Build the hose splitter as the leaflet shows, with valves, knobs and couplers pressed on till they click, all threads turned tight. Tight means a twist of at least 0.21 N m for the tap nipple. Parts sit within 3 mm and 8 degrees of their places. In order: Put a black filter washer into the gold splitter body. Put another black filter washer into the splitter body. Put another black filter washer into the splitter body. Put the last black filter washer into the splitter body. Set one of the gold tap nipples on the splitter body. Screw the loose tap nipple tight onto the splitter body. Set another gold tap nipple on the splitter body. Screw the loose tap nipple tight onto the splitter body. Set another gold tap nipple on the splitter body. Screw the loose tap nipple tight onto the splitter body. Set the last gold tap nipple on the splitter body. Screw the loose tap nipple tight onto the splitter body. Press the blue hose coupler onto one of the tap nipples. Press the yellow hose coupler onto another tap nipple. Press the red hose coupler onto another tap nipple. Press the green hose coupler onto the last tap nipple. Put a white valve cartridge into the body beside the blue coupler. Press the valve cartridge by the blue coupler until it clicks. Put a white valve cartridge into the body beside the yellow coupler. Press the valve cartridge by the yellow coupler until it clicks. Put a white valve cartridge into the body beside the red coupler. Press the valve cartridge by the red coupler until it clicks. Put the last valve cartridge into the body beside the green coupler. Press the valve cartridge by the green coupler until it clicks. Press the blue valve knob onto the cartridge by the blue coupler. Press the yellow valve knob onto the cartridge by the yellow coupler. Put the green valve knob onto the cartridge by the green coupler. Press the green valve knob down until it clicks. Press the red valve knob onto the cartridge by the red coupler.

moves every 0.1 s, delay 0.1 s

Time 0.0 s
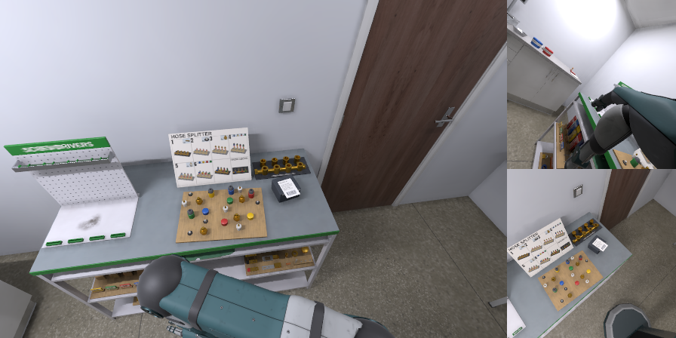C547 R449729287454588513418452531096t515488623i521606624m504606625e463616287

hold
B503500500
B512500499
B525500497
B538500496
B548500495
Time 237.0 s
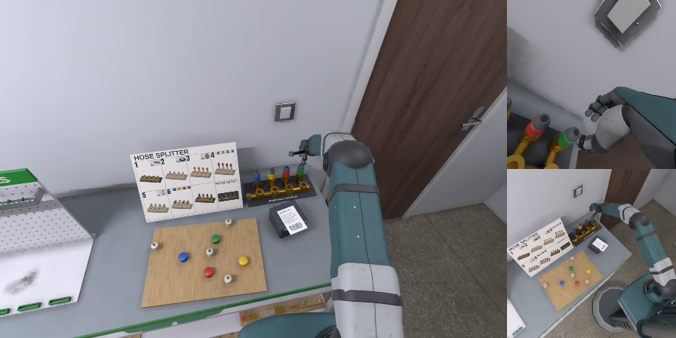C547 R557694447501600509509491599037t515521624i524572625m507573625e551594341

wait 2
Ri500501500
Rt500496501i499505501m499496498
Rt500486502i497516502m498483488
Rt500476501i496523501m499472468
Rt500473498i495526497m500477459
Rt500480497i494518496m501489465
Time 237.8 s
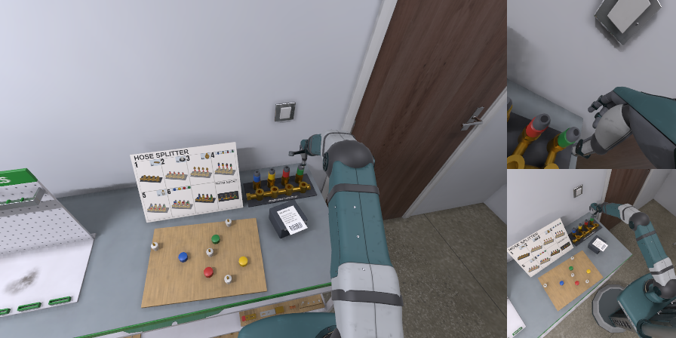C547 R557694447501600509509491599053t515503626i521592627m505549602e551594341

Rm501498481
Ri497503499
hold
Rm500500499
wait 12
R498487499t500504501i500496501
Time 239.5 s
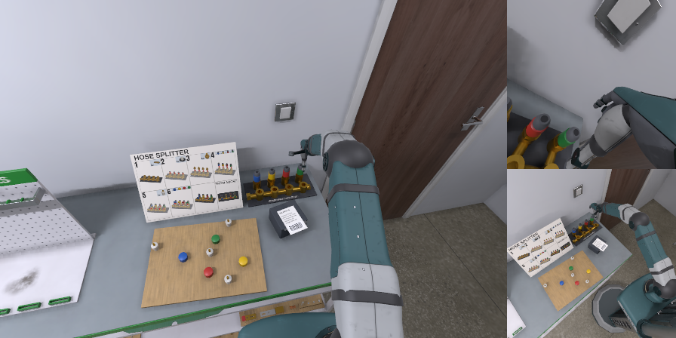C547 R557694447501600509509491599072t515488623i515606623m506544574e551594341

R493477496t500517501i500482502
R478482487500498501500t500516501i500482502
R463495478500497502500t500513500i500486500
R455504474500496502500t500512500i500489500
R453507473499495502500t500514500i500488500
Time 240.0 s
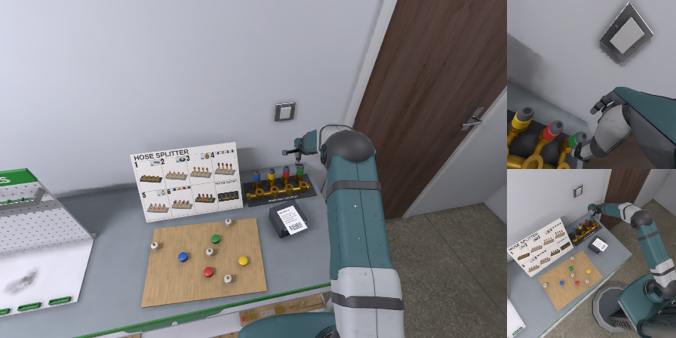C547 R546688441499600509506491599044t515506624i515586625m506544574e547585338

R453508472499495502500t500514500i500488500
R453507473499495503500t500504500i500496500
R452508473499495503500t501517497i502484497m500500498
R452507473499494502500t500502500i500497500m501500500
R453508472499494502500t500499500m500500501
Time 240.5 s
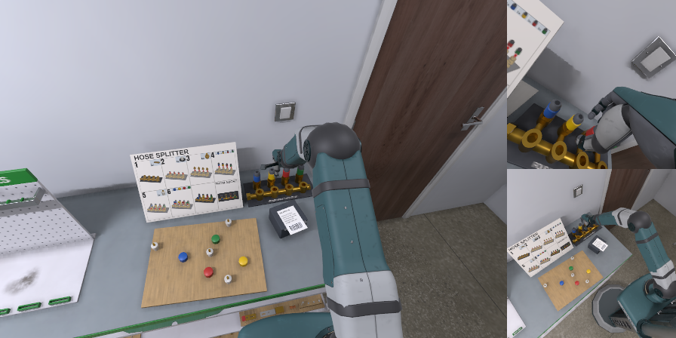C547 R520692425494599508496492600014t516526623i516567624m506544573e535577334

R452507473499494503500t500496501m500500501
R452507473499494503500
R452508473499494503500
R452508472499493502500
R452507472499493502500
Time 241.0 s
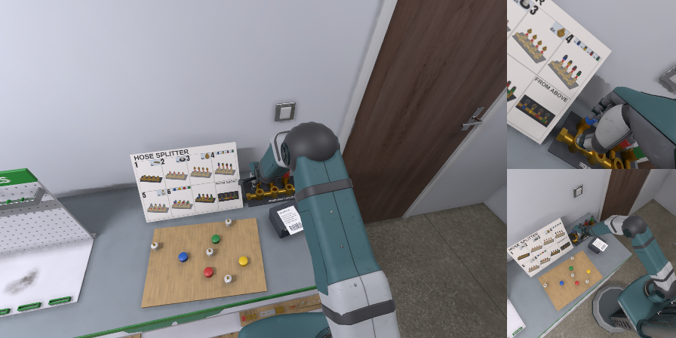C547 R498696413489599506486493599021t515522624i516571625m506544574e526576331

R452507473498493502500
R451507473498493503500
R451507473499493503500
R452508472499493503500
R453508472498493502500
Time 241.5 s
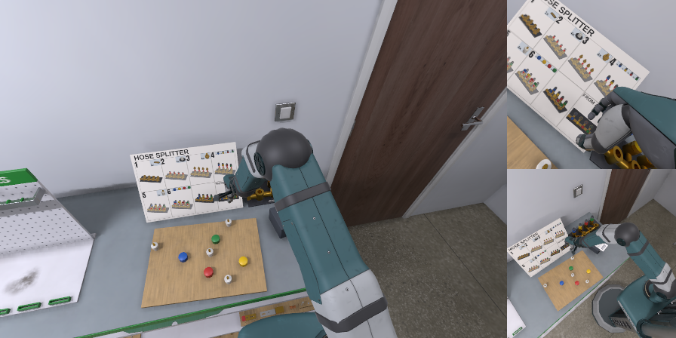C547 R474699399485599502474494596021t515522624i516571625m506544574e514576327

R453507472498493502500
R452507472499493502500
R451507472499493502500
R452507472498493502500
R452507472498493502500
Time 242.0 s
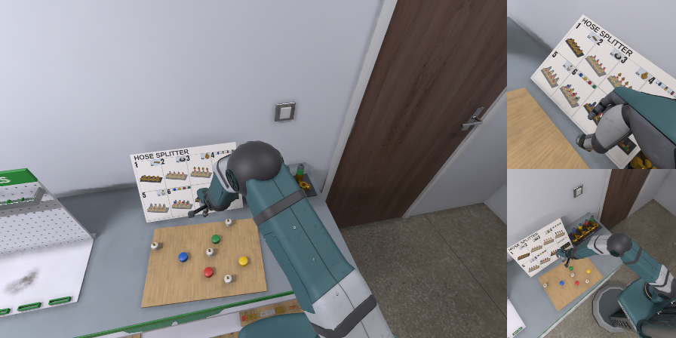C547 R447704383481598497461496592021t515522624i516571625m506544574e499580321

R452507472498493502500
R452507472498493502500
R453507472498494502500
R453508472498494502500
R453507473498494502500
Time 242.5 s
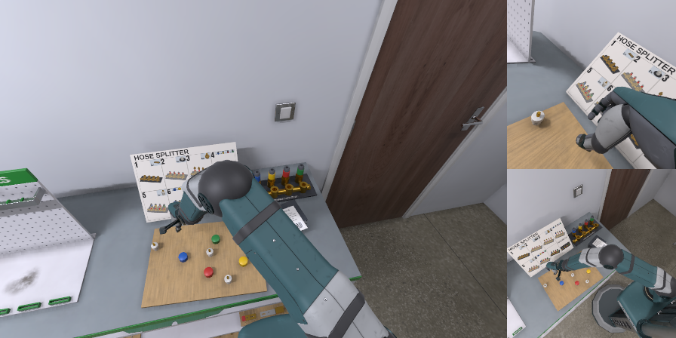C547 R425707371480598492452498588021t515522624i516571625m506544574e490585316

R455507473499494502500
R462505477499495502500
R472504483499497501500
R485502491499498501500
R494500496
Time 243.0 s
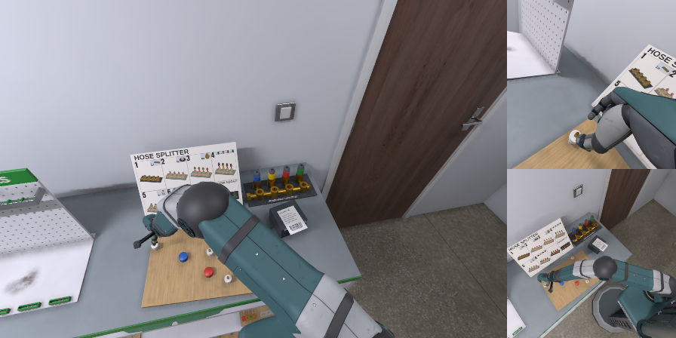C547 R406710360479597487444499583021t515522624i516571625m506544574e481592310

R499499499
hold
R500500500500500500500
R500500500
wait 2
R501508500
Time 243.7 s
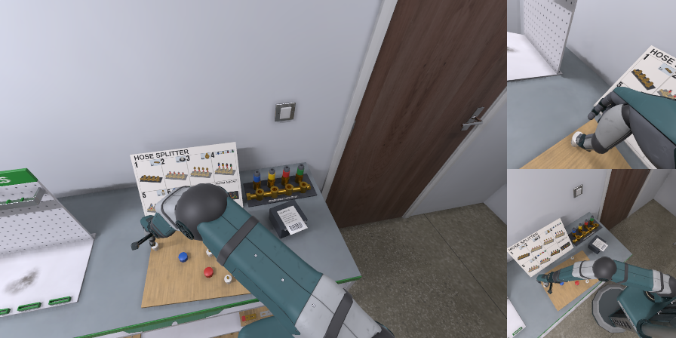C547 R405710359478597487444498583021t515522624i516571625m506544574e480592310

R502516500
R503524501
R502525501
R502522500
R501516500
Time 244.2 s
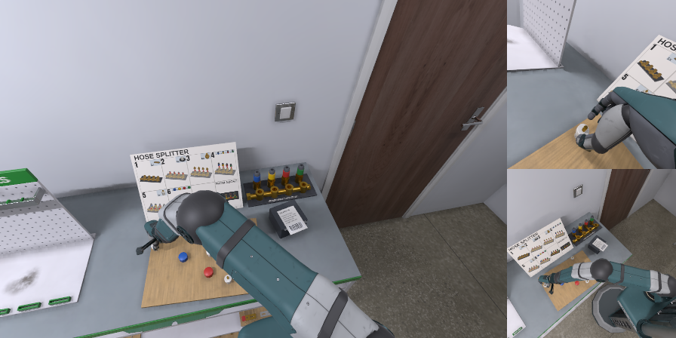C547 R406720359479597487444499583021t515522624i515571625m506544574e478599311

R501508500
R501503500
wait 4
R500499501
hold
hold
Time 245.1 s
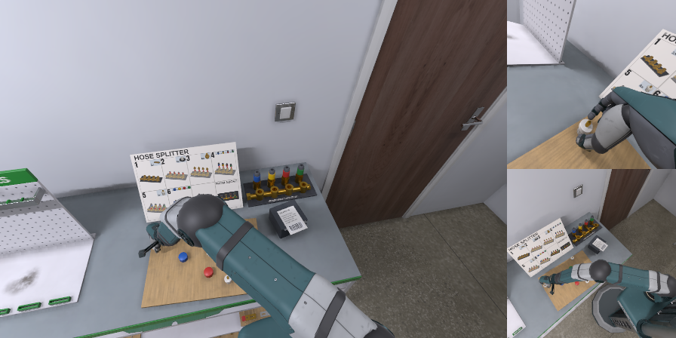C547 R406723359478597487444498583021t515522624i515571625m506544574e478603312

hold
Rt500505500i500495500
hold
Rt500505500i500495500
Rt500504500i500495500
Rt500504500i500495500
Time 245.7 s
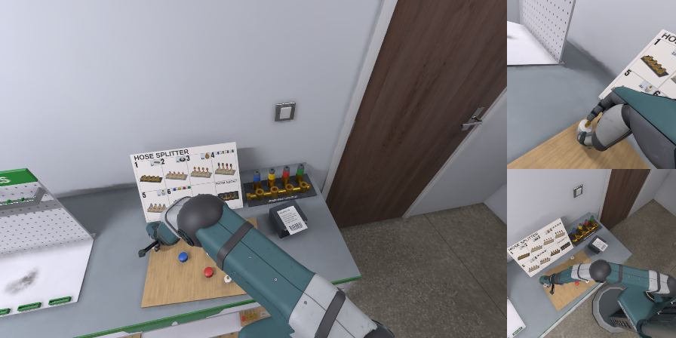C547 R406723360478597488444498583013t516527624i516567626m506544574e478603312

Rt499500500i500499500
Rt501515496i502484495m500500498
Rt503530488i505470487m500500497
Rt505541480i507461479m500500497
Rm500500497
Rt505540480i508461478m500500497
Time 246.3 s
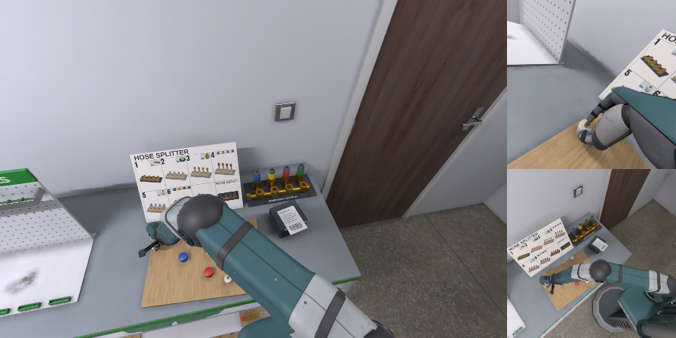C547 R406723360478597488444498583009t516530624i515564625m507544572e478603312

Rm500500497
Rm500500497
hold
Rm500500497
R501493500
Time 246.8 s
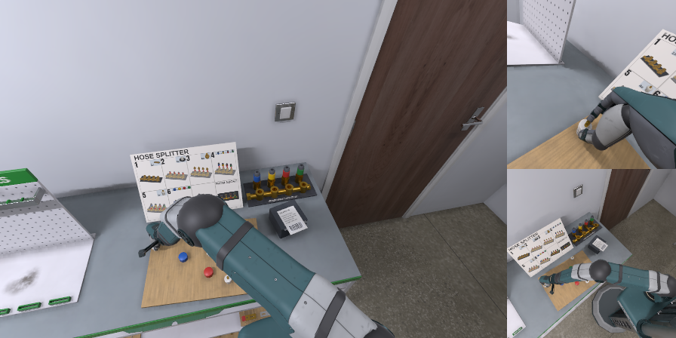C547 R406723360478597488444498583008t516530624i515564625m507544567e478603312

R503480502500501500500m500500497
R514475508500503500500
R531481518500506500500
R543490525500508500500m500501499
R547494529500509500500
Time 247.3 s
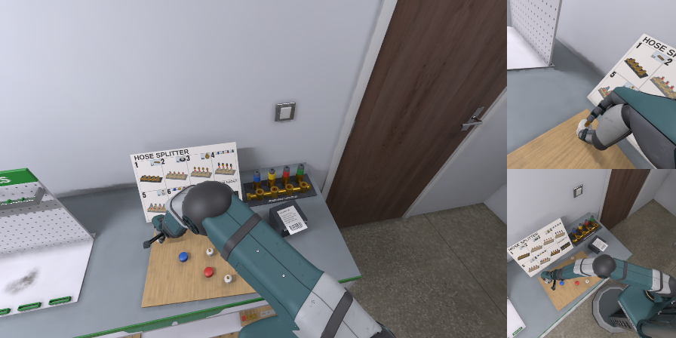C547 R415715365477597489449498586008t516530624i515564625m507544564e482594313

R548496529500510500500
R548495529500510500500
R549496529500510499500
R549495530500510499500
R549496529500510499500
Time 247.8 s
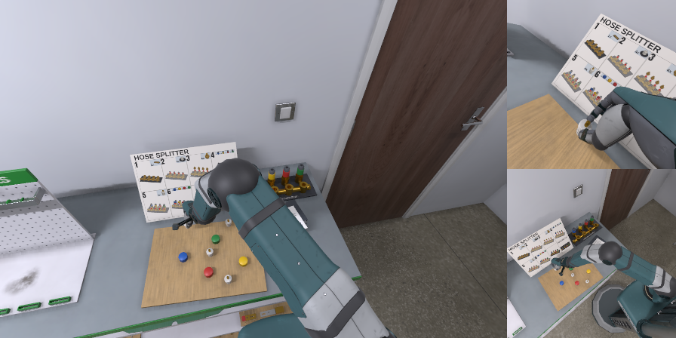C547 R439712379476597493465498594009t516530624i515564625m507545563e493588321

R549495529500510500500
R549495529500510500500
R549496530500510500500
R549496530500510499500
R550495529500510500500
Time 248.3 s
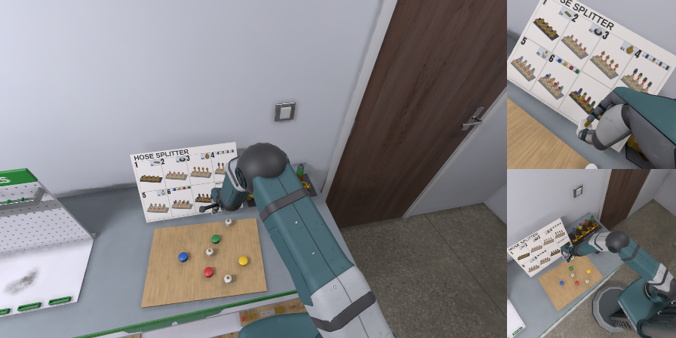C547 R464710394475597497483498598009t516530624i515564625m507545563e505585328

R550495529500510500500
R549495529500510500500
R549495530500510500500
R550496529500510500500
R550496529500509500500
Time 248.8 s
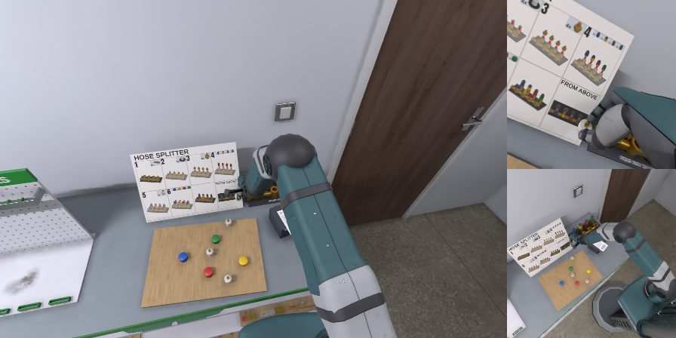C547 R488707409474597502501498600009t516530624i515564625m507545563e518584333

R550495529500509499500
R542499525500508500500
R530508517500505500500
R517511509501503500500
R508507504
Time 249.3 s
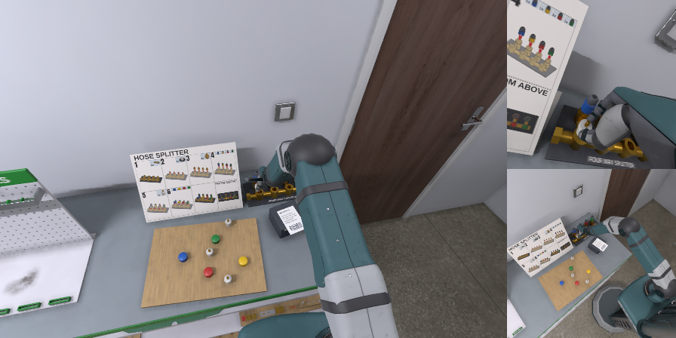C547 R508709421475597505514499599009t516530624i515564625m507545563e530588338

hold
hold
hold
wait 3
R501506500
R501512501
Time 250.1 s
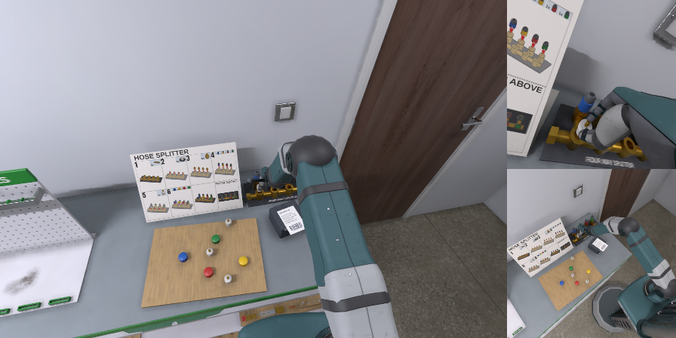C547 R509709421475597506515498599009t516530624i515564625m507545563e530589338

R501514501
R500512500
R500506500500500500500
hold
hold
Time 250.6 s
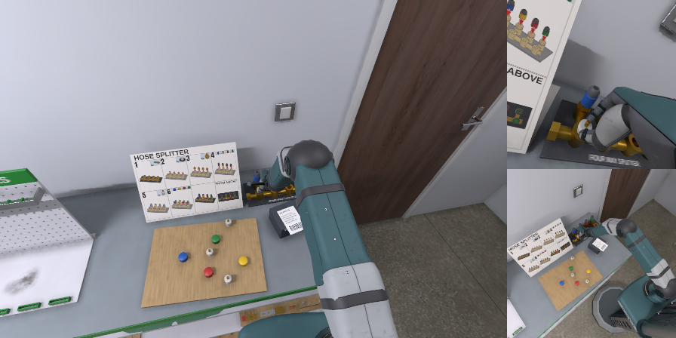C547 R509715422475597506515498599009t516530624i515564625m507545563e530593340

hold
R500504500
R500508500
R500507500
hold
Rt503539480i508460478
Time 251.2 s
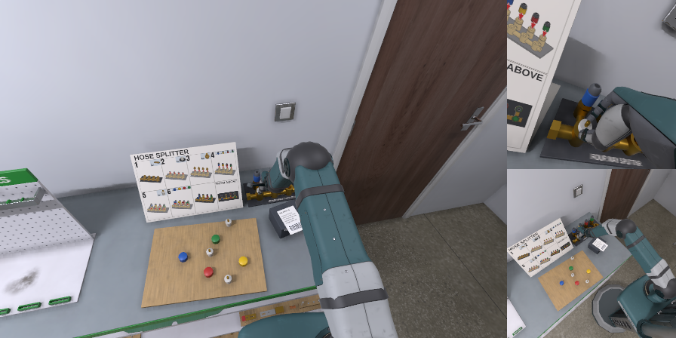C547 R509717422475597506515498599009t516530624i515564625m507545563e530595341

hold
Rt502531487i506469485
Rt501511497i502488497
Rt501499500i500501500
Rt501497500i500503500
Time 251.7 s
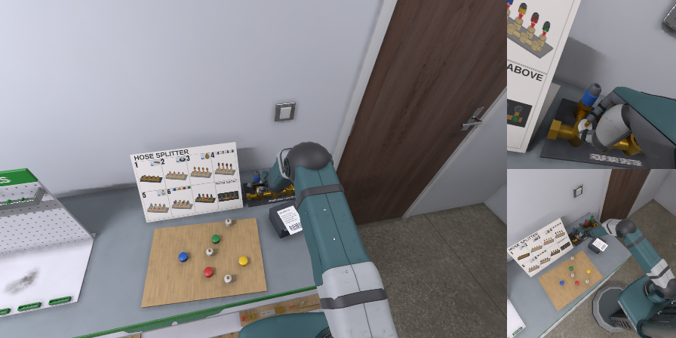C547 R509717422475597506515498599011t516529624i516565626m507545563e530595341

Rt500496500i499504500
hold
Rt500497500i500501500m500500501
Rt500499500m500499505
R500499500m500498507
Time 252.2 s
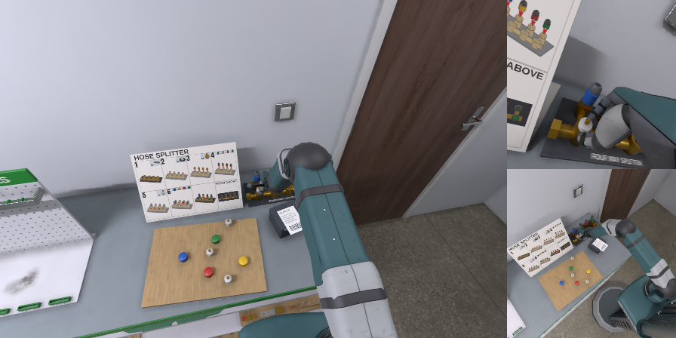C547 R509717422475597506515498599017t516525624i515568625m507545564e530595341

R500493500500499499500m500499507
R500488500500498498500m499500505
R499489500499495496500m499501503
R497496500499493494500m500500502
R497499500499492494500m500500502
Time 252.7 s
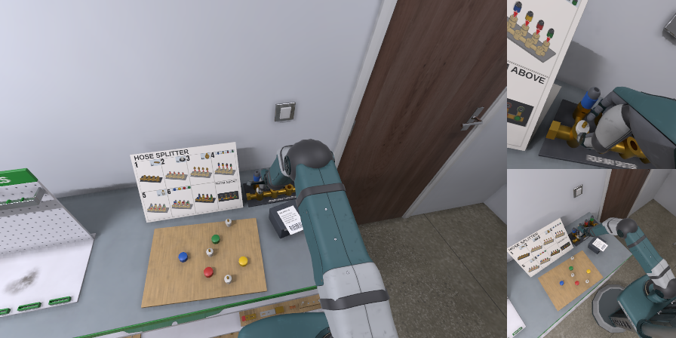C547 R509714422479598504510498599016t516525624i515568625m506543572e530592340

R498500500500494495500
R499499500500496497500
hold
hold
Rt500505500i500495500
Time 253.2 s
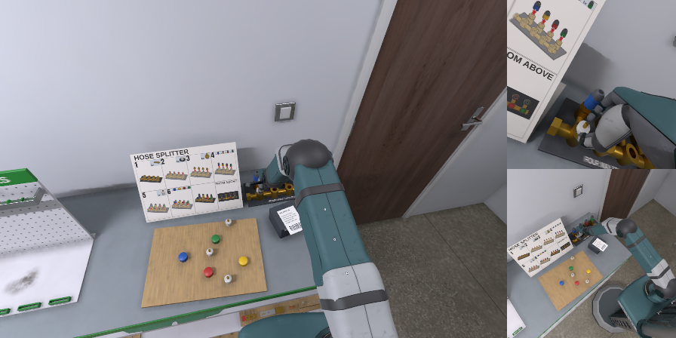C547 R509714422485599502502498600016t516525624i515568625m506543574e529592339

Rt500510500
Ri500495500
Rt499503500i500494500
Rt499500500i500497500
Rt500508498i501489497m500500499
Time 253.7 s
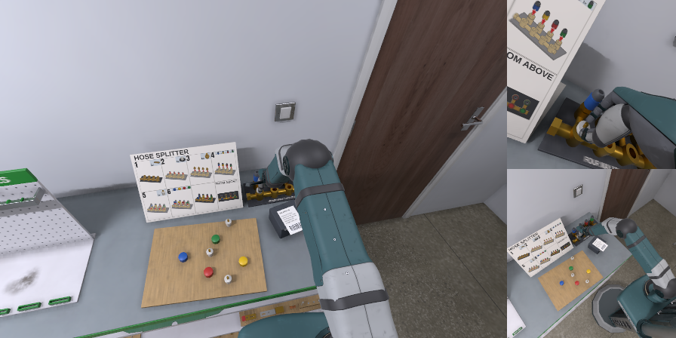C547 R509714422485599502502498600004t515533624i515561626m506543574e529592339

Rt500502501i500498500m500500501
Rt501504499i501494498m500500499
hold
Rt500506498i501492498m500500497
Rt500507498m500500497
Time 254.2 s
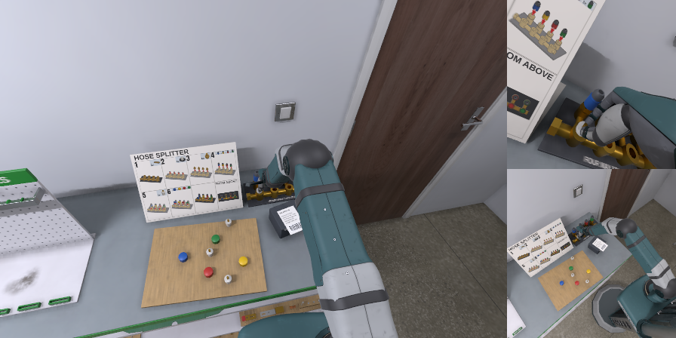C547 R509714422485599502502498600000t515536624i516556624m506543573e529592339

Rt501508498i501492498m500500497
R500501500t501504499i501496499m500500497
R500506500t501501499i501498499m500500497
R500512500t501500500i500499500m500500497
R500517499
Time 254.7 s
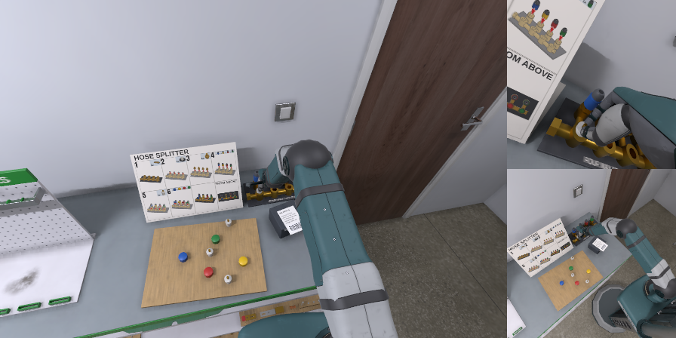C547 R509714422485599502502498600000t515536623i517554624m506544568e529593340

R499520499m500501500
R499519498t500502500m500500501
Rt500503499i500501500
Rt500502499m500500501
Rt500501500i500502501m500500502
Rt500503500i500500501
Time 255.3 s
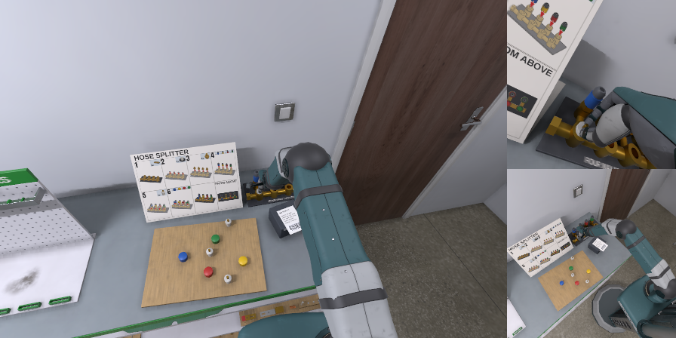C547 R509716423484599503502497600000t515534624i516554624m506544568e529595341

R498515497t501507498i501496499
R498515497m500500499
R498509497t500502499i500499499m500500499
R498503497t500499500i500501500
R498497497t500496500i500503500
R498492498t500494500i499505500
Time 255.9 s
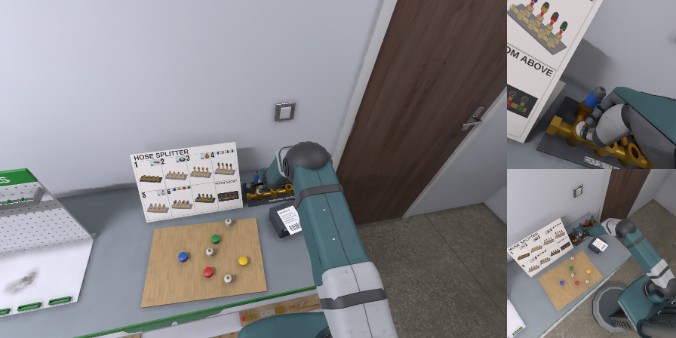C547 R509716422485599502502498600000t515534624i516555624m506544569e529594340

R499492499t500494500i499509500m500500502
Ri499510501
Rt500498501i499506501m500500502
Rm500500502
Rm500500502
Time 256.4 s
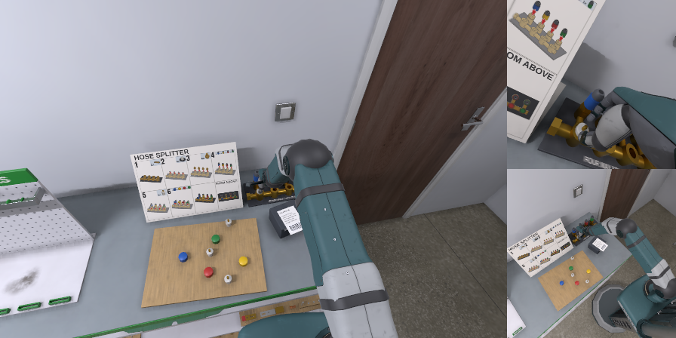C547 R509714422485599502502498600013t515527624i515566625m506544571e529592339

Rm500500502
R500498500t500495500i500505500m500500502
R499488499t500494500
R495479495500499500500
R484482483500497500500i500502500
R473492470500495501500
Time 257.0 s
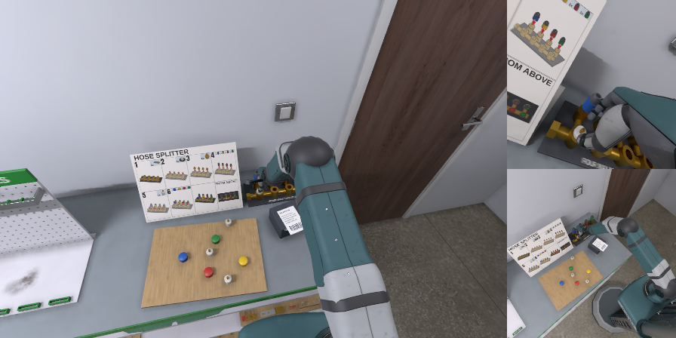C547 R508709421485599502502498600020t515522625i515571625m507544574e529588338

R466500463500494501500
R464503462500493501500
R464505462499493501500
R463505461499493501500
R463504461499493501500
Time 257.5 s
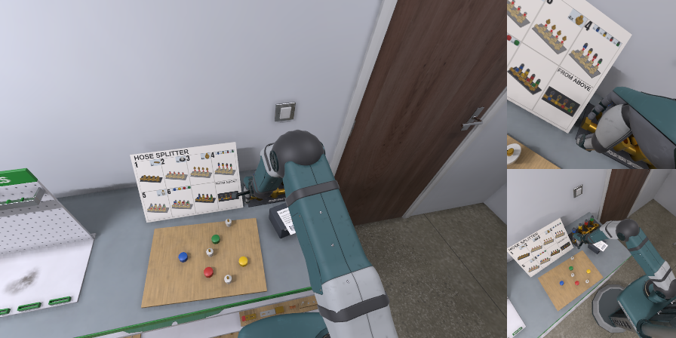C547 R490708402483599500490498599021t515522625i515572625m507544574e518581332

R464504463500493501500
R470503470500494501500
R478503477500495501500
R487501487
hold
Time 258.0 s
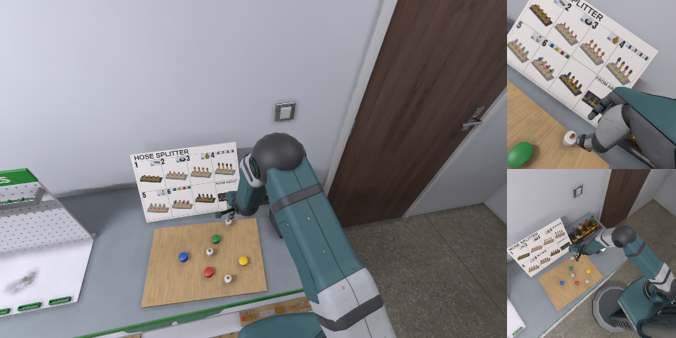C547 R477710387481598498479498598021t515522625i515572625m507544574e511579328

R498500499
hold
hold
hold
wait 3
R501508499
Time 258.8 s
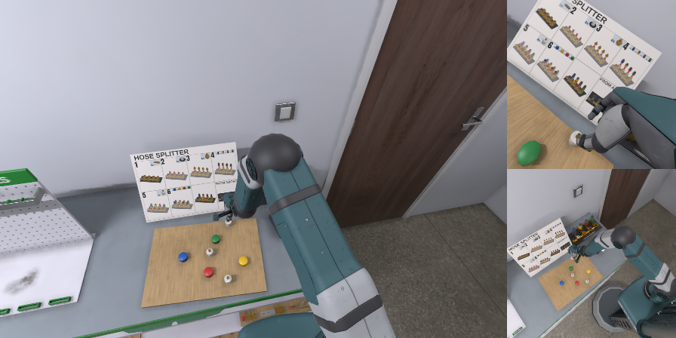C547 R475710386481598498479498598021t515522625i515572625m507544574e510579327

R501517499
R501524499
R501526499
R501522499
R501516500
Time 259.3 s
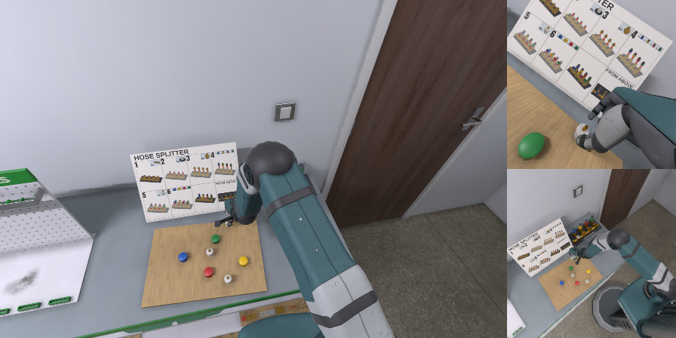C547 R475720385481598498479498598021t515522625i515572625m507544574e509586330

R501508501500500500500
hold
hold
hold
Rt501507500i500496500
hold
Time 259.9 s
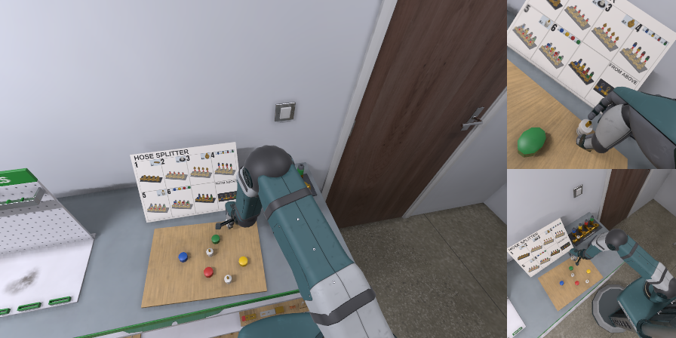C547 R476723385481598498479498598021t515522625i515572625m507544574e509590332

Rt500506500i500495500
Rt500505500i500495500
Rt500505500i500495500
Rt501507498i501493498
Rt502522492i504478492m500500498
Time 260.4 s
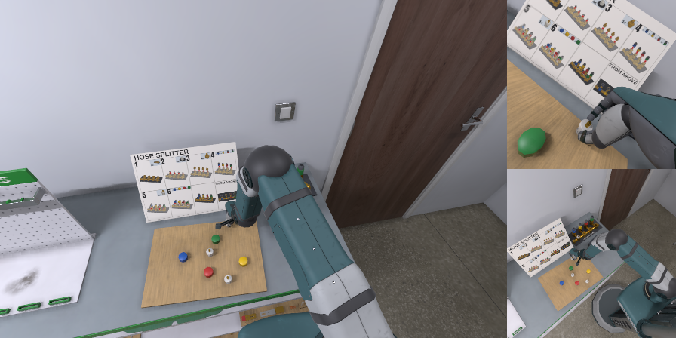C547 R476723385481598498479498598011t515529625i515567626m507544574e509590332

Rt504536483i506465483m500500497
Rt505540479i507462479m500500497
Ri506461479m500500497
Rt505539480m500500497
Rm500500497
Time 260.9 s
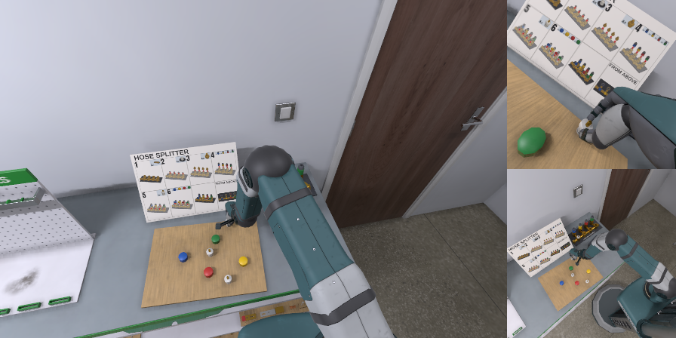C547 R476723385481598498479498598008t516532624i516565625m507544569e509590332

Rm500500497
R500493500
R500482500m500500497
R506473505500501500500
R518471513500504500500m500500497
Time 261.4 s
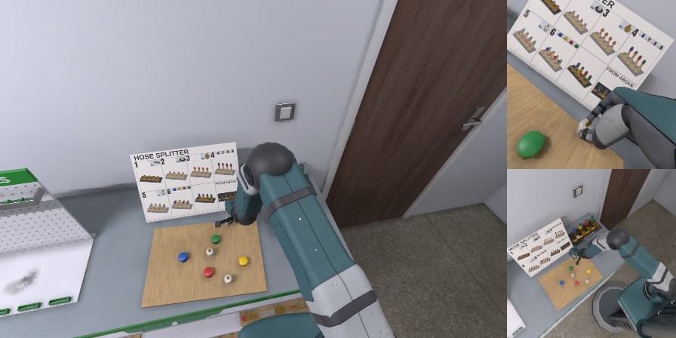C547 R476718385481598498479498598008t516532624i516565625m507544566e509587331

R529477522500507500500
R536486528500509500500
R540493531500509500500m500501499
R541495532500509500500
R542495533500509500500
